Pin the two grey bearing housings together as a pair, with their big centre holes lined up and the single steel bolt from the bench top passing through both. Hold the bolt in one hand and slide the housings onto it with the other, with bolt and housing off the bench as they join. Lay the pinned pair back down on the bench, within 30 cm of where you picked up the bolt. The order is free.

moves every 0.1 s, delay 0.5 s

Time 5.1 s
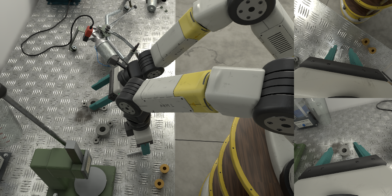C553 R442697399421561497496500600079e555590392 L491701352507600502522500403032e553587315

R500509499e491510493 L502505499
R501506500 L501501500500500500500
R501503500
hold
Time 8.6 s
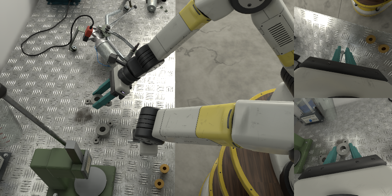C553 R446695394428567482484509598046e560588408 L493697354493593536495536407018e561583294

R521484482491486491500 L505490503515509507500e499519458
R521484482491486491500 L505490503515510507500
R520484482491485490500 L504490503515510508500
R519483482491485491500 L505490503515510508500
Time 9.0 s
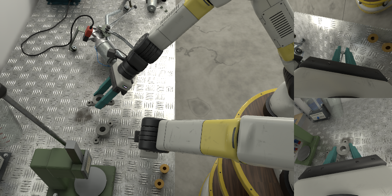C553 R449691390434569469474517595046e562586410 L493696355491588547485546412018e562585286

R520482482491485491500 L506490502514509507500
R520481482490485491500 L506489502514509507500
R520482483490486491500 L506489502515510508500
R520482483490486492500 L506489502515510508500
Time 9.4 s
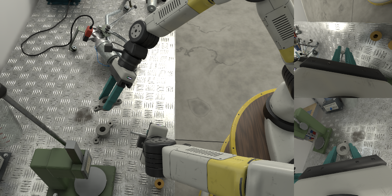C553 R458684382453571448458534584046e563586408 L495692356490574566467561428018e562593268

R520481482491486492500 L506489502515510507500
R521481482492487492500 L506490502514510507500
R522482483493490494500 L507490502514509508500
R523484484495493496500 L507490502514509508500
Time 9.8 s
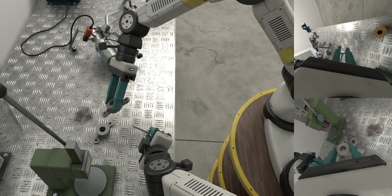C553 R467677374477568431447551568046e559589409 L497687357494557582450569448018e562608251

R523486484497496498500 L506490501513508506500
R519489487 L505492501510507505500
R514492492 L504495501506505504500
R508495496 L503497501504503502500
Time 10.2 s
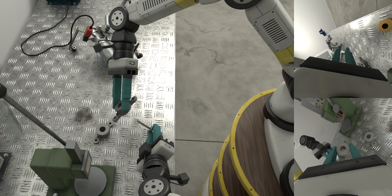C553 R475669366499560420443565550046e556591410 L499683358501538593436572472018e560626241

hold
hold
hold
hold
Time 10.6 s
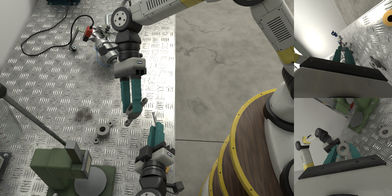C553 R484664360505557418442568545046e561587408 L501679358509522597427568492000e558638237

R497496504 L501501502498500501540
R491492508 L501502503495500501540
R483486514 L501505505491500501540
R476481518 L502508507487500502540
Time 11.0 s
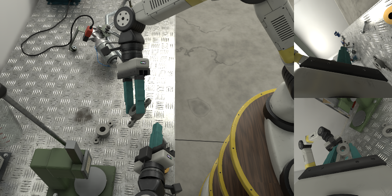C553 R485663359505557418442568545046e562586408 L502679358511519598427568495000e558640237

R473478520 L501510509483500503538
R474479519 L501510509481500503500
R480484515 L501511509481499503500
R488490509 L501511508481499503500
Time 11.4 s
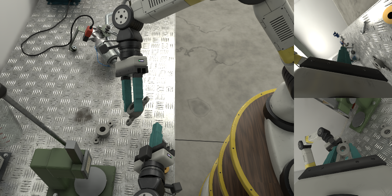C553 R482661361505558418442568545046e559589409 L501680359511524596426567491001e557634239

R496495504 L501510507481500503500
R500497501 L501510508481500503500
L501510508481500503500
L501510507481500503500
